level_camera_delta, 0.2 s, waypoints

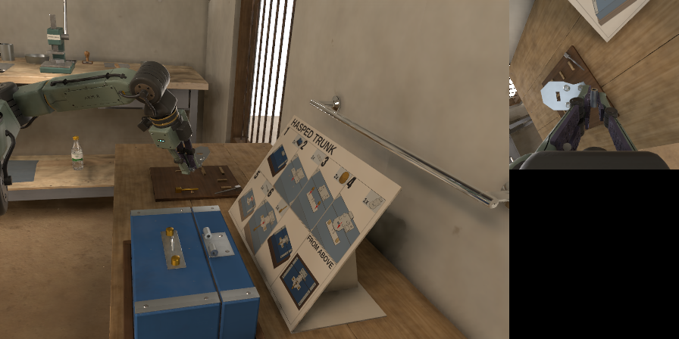R -136 382 929, 28 88 37, -31 45 -84, 11. Base. Camera 1298, 4 38 93, 100 -10 0

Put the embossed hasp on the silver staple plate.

R508488463491474484489 B500500500
